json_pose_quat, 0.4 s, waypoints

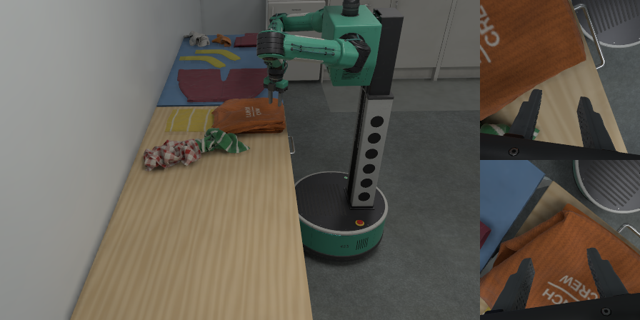R 380 -168 977, 0 0 -100, -73 68 0, 60. L 388 88 958, 1 0 -100, -82 57 -1, 41. Base. Camera 492 1949 1896, 3 -82 -57, -100 -2 -3
{"right": {"position": [0.380, -0.168, 0.977], "rotation": [0.001, -0.400, 0.916, -0.001], "gripper": 0.060}, "left": {"position": [0.388, 0.088, 0.958], "rotation": [0.003, -0.466, 0.885, -0.003], "gripper": 0.041}, "base": [0.000, 0.000, 0.000]}

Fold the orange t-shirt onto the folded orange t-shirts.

{"right": {"position": [0.379, -0.168, 0.955], "rotation": [0.001, -0.516, 0.856, 0.001], "gripper": 0.052}, "left": {"position": [0.384, 0.080, 0.941], "rotation": [0.003, -0.563, 0.827, -0.003]}}
